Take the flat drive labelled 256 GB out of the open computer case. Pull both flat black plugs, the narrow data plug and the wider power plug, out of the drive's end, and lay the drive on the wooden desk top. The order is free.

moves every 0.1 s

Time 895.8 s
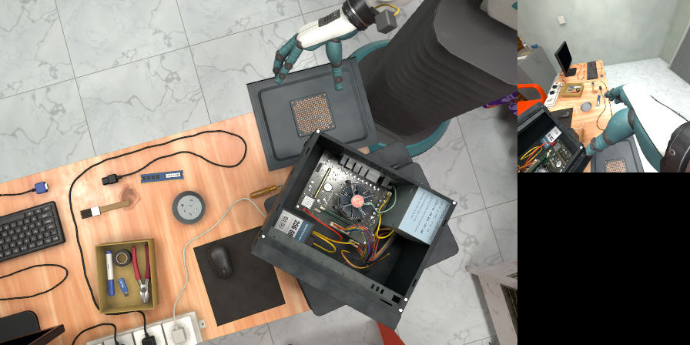C587 R526690308490575434401500514096t515488623i521606624m504606625r487607622l472604602e563623407

R502499499
R502495499
R501488499e498494503
R501479499e498484503
R501472499e499477502
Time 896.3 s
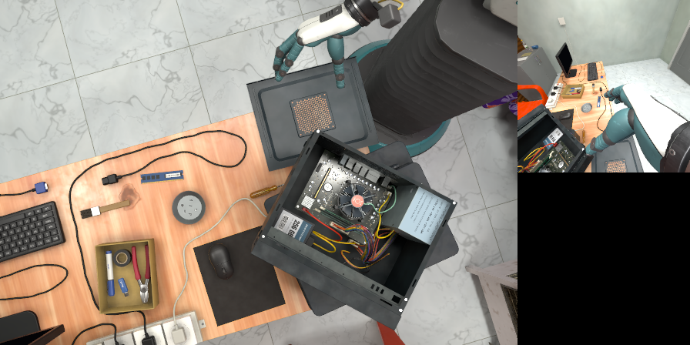C587 R526684307490574434401500514096t515488623i521606624m504606625r487607622l472604602e564620407

R502475499e498478502
R502478499e497480501
R501486499e495483499
hold
hold
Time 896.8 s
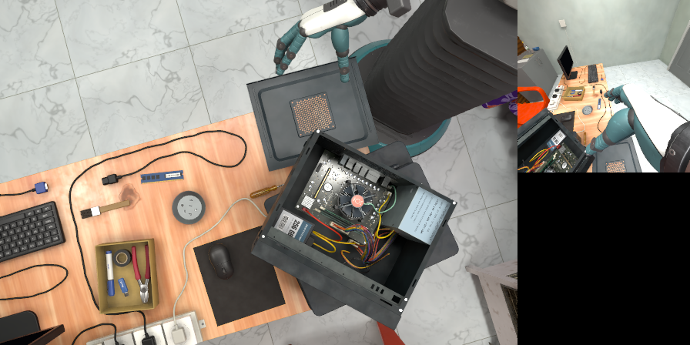C587 R526676308490574434401500514096t515488623i521606624m504606625r487607622l472604602e564608406

hold
hold
hold
hold
Ri499500500m500496500
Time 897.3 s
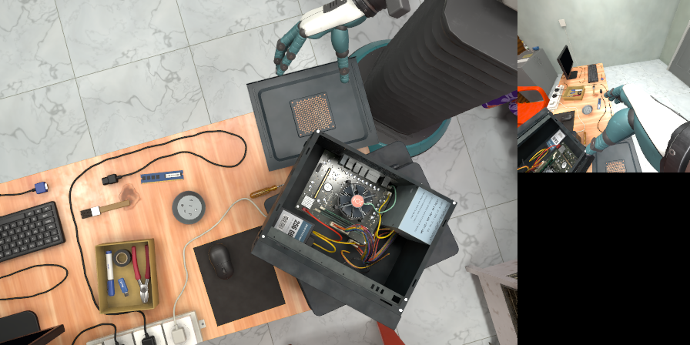C587 R526677308490574434401500514096t515488623i521606624m504606625r487607622l472604602e564609406

Ri497500500m500476497r500484501l500495502
Ri496500500m501449480r500456492l502471507
Ri495500500m502445456r502438465l506442491
Rm502466457r503452448l507442463
Rm501488473r502479458l505467455
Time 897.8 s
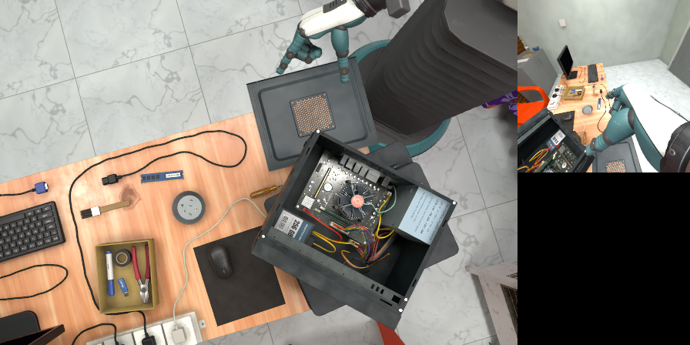C587 R526677308490574434401500514072t515488623i515605624m506545582r490540580l479540582e564609406

Rl501493467
Rm500499495r500500495l500500489
Rr500500498l501500498
Rr500500498l501500498
Rr500500498l500501497
R501499498500500499500t500507502i500488502r500500497
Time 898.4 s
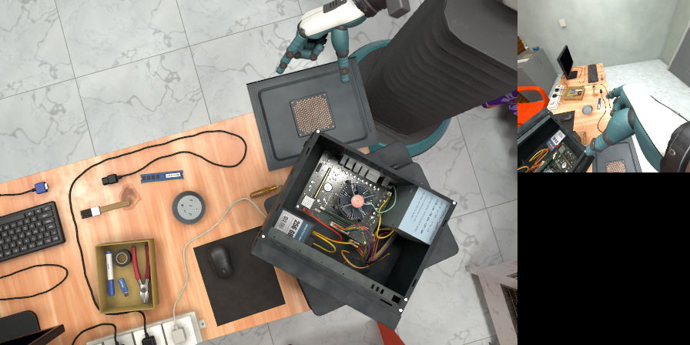C587 R526677308490575434401500514072t515488623i515605624m506544575r490540568l479539561e564609406

R499502496498502496500t500512502i500483502
R497505495496504492500t500511501i500485501
R494508493494505488500t500511500i500489500
R493509492493505485500t500509500i500489500
R492510492493506483500t500510500i500489500
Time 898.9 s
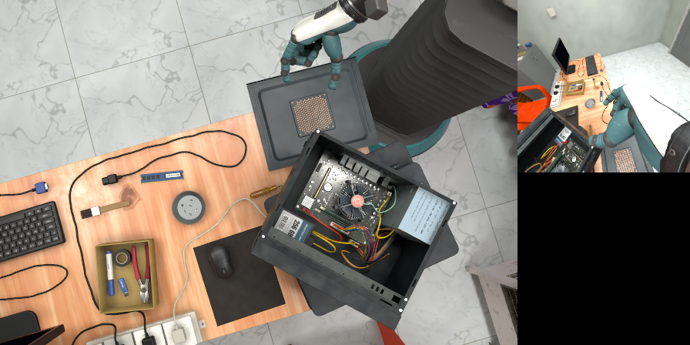C587 R524680305498570429403517520045t515504625i515584626m506544575r490540566l479539559e559614406

R493510493493507483500t500510500i500496500
R493509493492507483500t500509500i500495500
R494509493492507483500t500509500
R493510493492506483500t500508499i501486498m500500498r500501499l500500499
R493510494492506483500t500503500i500499500m500500499r500501500l501500500
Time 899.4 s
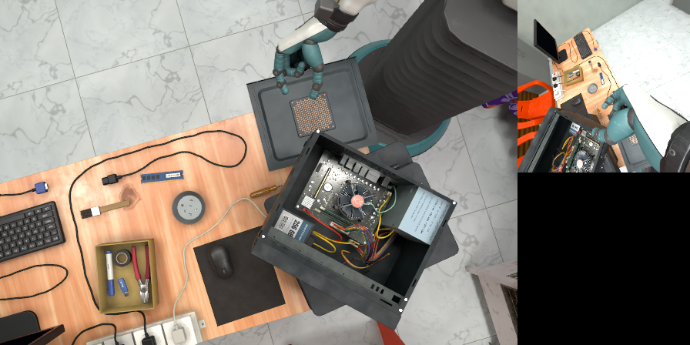C587 R521685302508561421414545526028t515516625i515575626m506544574r490540566l479539559e551624407

R494510494492507482500t501511498i501490498m500500499r500500499
R494508495492507483500t500499500i499506501m500500501r500500501l500500501
R495508495492506483500
R496508495492506483500
R497508495492506483500
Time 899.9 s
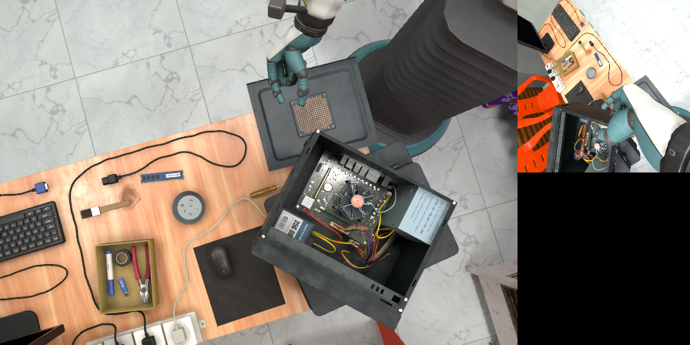C587 R517690299515545412436572526024t515520624i515574626m506544574r490540566l478539560e545635409

R497508496492506483500
R497507496492506483500
R497506496492506483500
R498505496492506483500
R498505497492506483500
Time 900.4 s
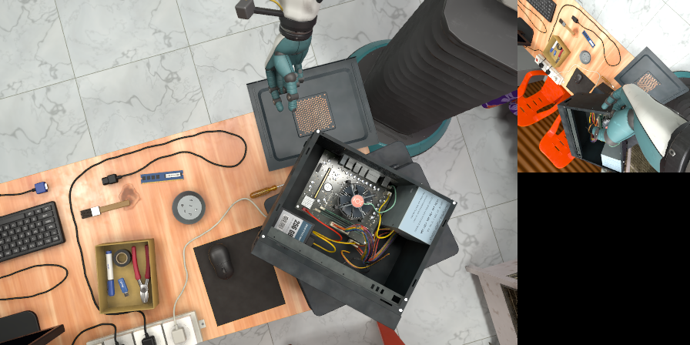C587 R515693297516528405464591520026t515519624i515575626m506544574r490540567l478539560e541646411

R498505497492506483500
R498504497491507483500
R498504498491507483500
R499504498491507483500
R499504498491506483500
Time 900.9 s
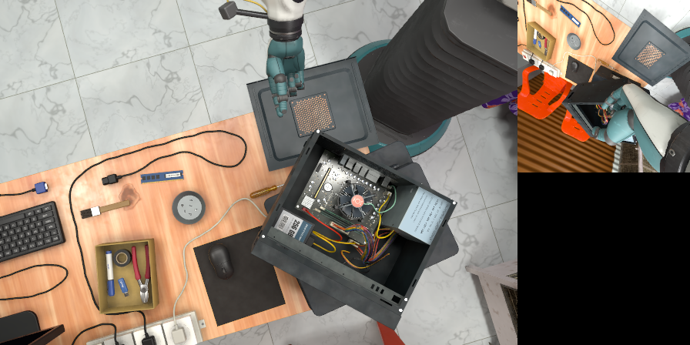C587 R513696295509507401498600507026t515519624i515575626m506544574r490540567l478539560e539656413

R499504498492506483500
R499504499492507484500
R499503499492507485500
R500503500493506486500
R499503500494506488500
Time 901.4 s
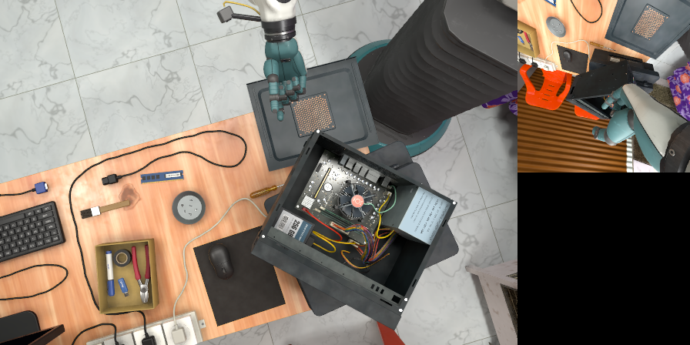C587 R511698295498492400526596492026t515519624i515575626m506544574r490540567l478539560e539665416

R500504500494506489500
R500503500495505490500
hold
R501499500499501498500
hold
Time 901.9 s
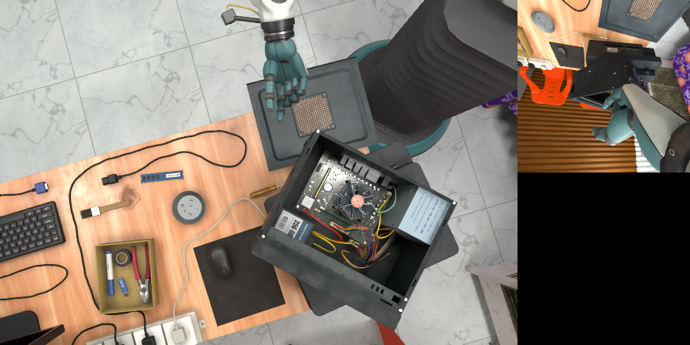C587 R510699295490486401538591484026t515519624i515575626m506544574r490540567l478539560e539671417

hold
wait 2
R502498499
R503497499
R503497499
hold
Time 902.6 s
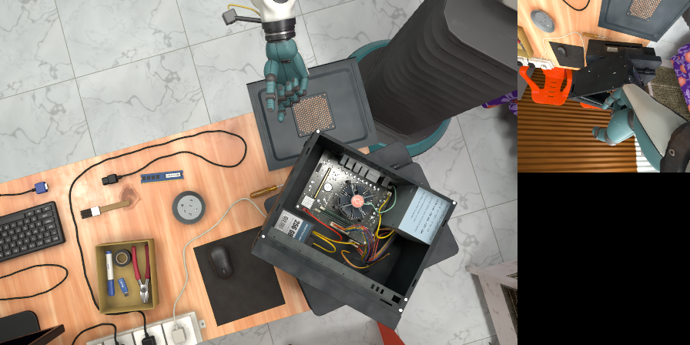C587 R511699295489486402538591483026t515519624i515575626m506544574r490540567l478539560e539671417

hold
hold
R501501500498502496500
R501504501496504491500
R501508501494506487500
R501509502493507485500
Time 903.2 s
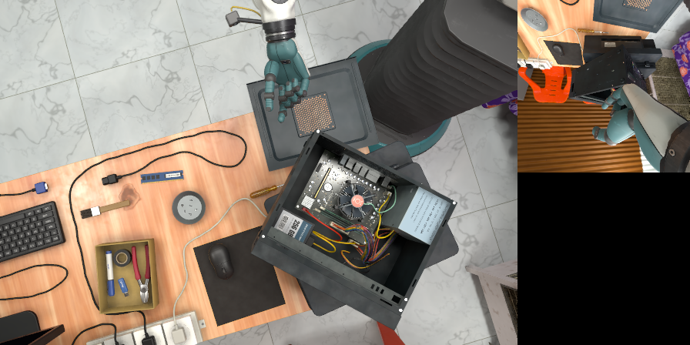C587 R510700295485484402544587479026t515519624i515575626m506544574r490540567l478539560e540676418

R500511503493507484500
R499511503492508483500
R499512503492509483500
R499512502492510483500
R499512502493510484500e510526505
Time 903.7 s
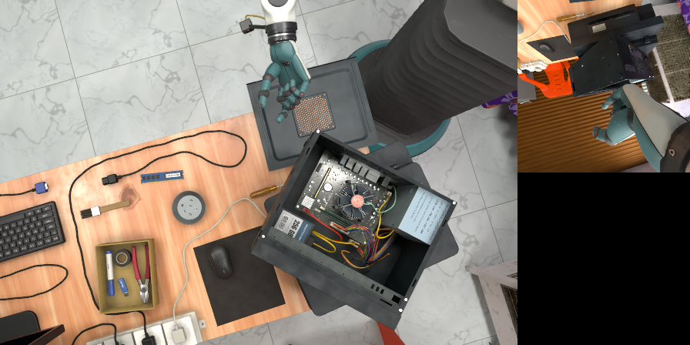C587 R509707297463478410564565459026t515519624i515575626m506544574r490540567l478539560e545691422

R499511502493510484500e510522505
R500511502493510484500e512525504
R501510501493511484500e513530502
R501508499492511484500e516533500
R502506497492511485500
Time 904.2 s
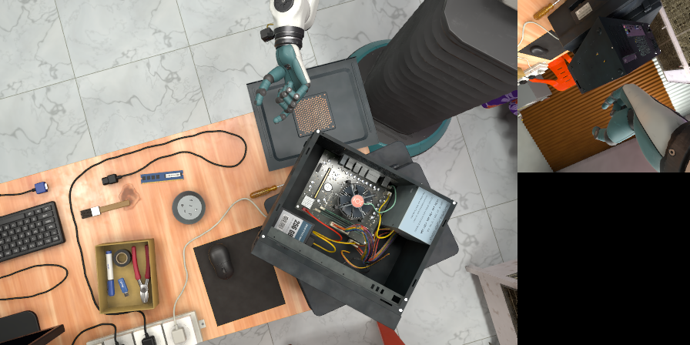C587 R507713299442481421570538439026t515519624i515575626m506544574r490540567l478539560e551705423

R503503495492511485500
R503500493492511485500
R504498492491511485500
R505495491491511485500
R505491491491511485500
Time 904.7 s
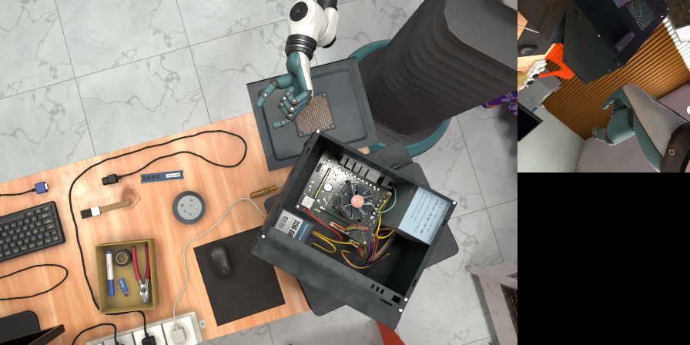C587 R508714297424489436563510423026t515519624i515575626m506544574r490540567l478539560e561723418

R505489491490511485500
R505490490490510484500
R505490488491508484500
R506489486492507483500
R506490486492506483500
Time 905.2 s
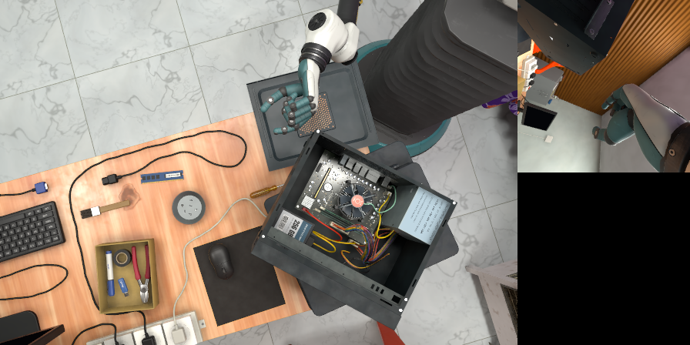C587 R509710292413504451548481414026t515519624i515575626m506544574r490540567l478539560e570737404

R506492484492505482500
R505493482493504481500
R506493478494502480500
R506492474495501480500
R507491471496501480500
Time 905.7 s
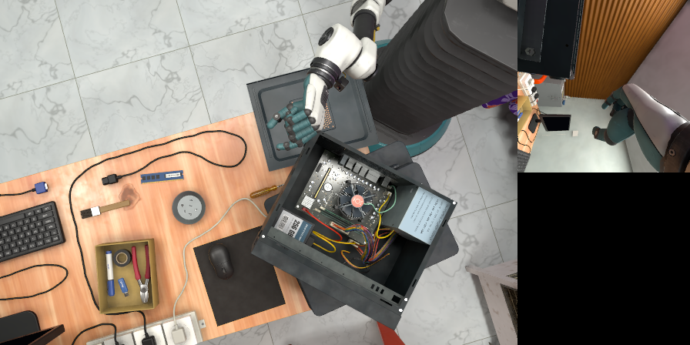C587 R512707283416528454532457415026t515519624i515575626m506544574r490540567l478539560e578744383

R507489468496500480500
R508487465496500480500
R509485464497500480500
R512484464498499479500
R514485464499499479500
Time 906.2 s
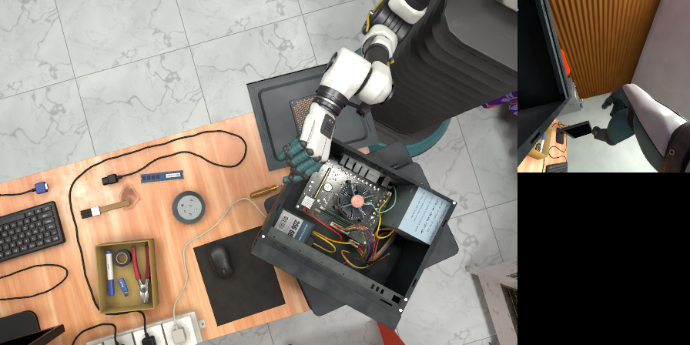C587 R517703265430553452514444418026t515519624i515575626m506544574r490540567l478539560e582741355

R516487465499500479500
R519489467500500480500
R522493469501499480500
R523496471501499480500
R524501473502499481500
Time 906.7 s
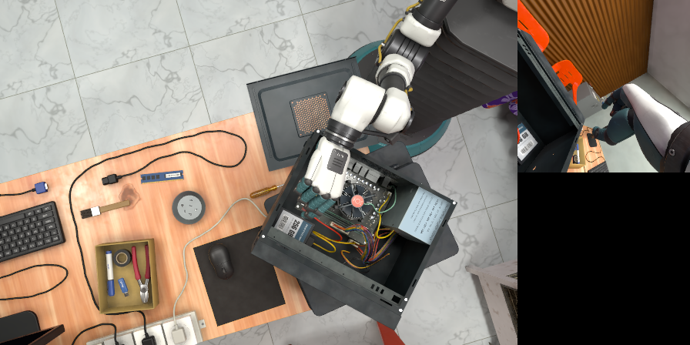C587 R526700249452573452496443418026t515519624i515575626m506544574r490540567l478539560e588730334

R524503476502499483500
R523505479503499485500
R522506482503499486500
R521506485503499487500
R519506487502499488500
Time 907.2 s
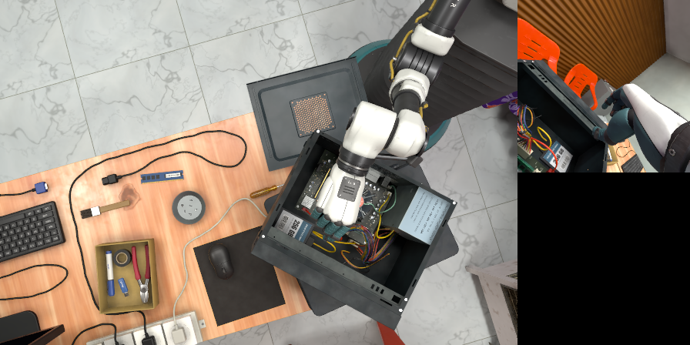C587 R539704237478587456480452415026t515519624i515575626m506544574r490540567l478539560e593724325

R517505489502499490500
R515504491502499492500
R510502495
hold
hold
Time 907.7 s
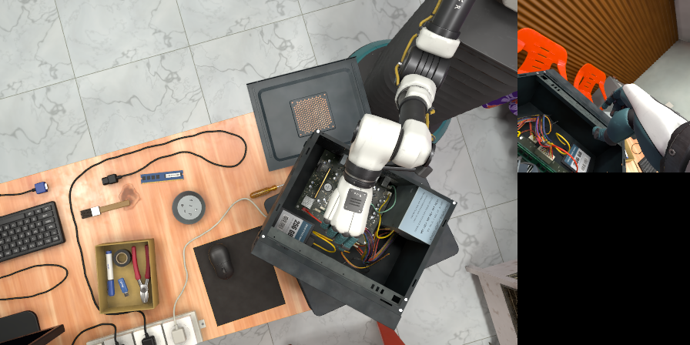C587 R545706233488590458476456413026t515519624i515575626m506544574r490540567l478539560e595722322

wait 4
R501498501
hold
hold
hold
R502507500t500506500i500493500
R503517500501499500500
R503527500501498499500i500493500
